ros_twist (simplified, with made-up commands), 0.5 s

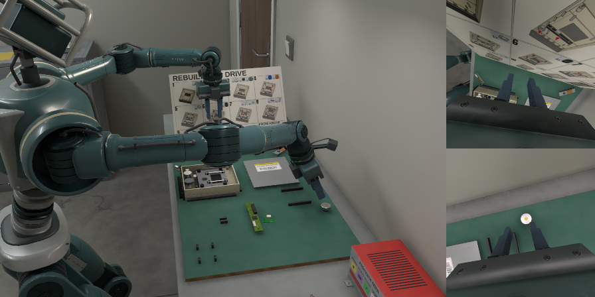R 680 -289 75, 37 -14 -92, -34 -94 0, 38. L 597 181 159, 0 0 -100, 97 -26 0, 30. Base. Camera -37 -1064 762, 42 78 -47, 87 -49 -3

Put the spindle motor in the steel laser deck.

right_twist: {linear: {x: 0.018, y: -0.030, z: -0.028}, angular: {x: -0.02, y: -0.05, z: 0.00}}
right_gripper: {position: 0.038}
left_twist: {linear: {x: 0.000, y: 0.000, z: 0.000}, angular: {x: 0.00, y: 0.00, z: 0.00}}
left_gripper: {position: 0.030}
cmd_vel: {linear: {x: 0.000, y: 0.000}, angular: {z: 0.000}}
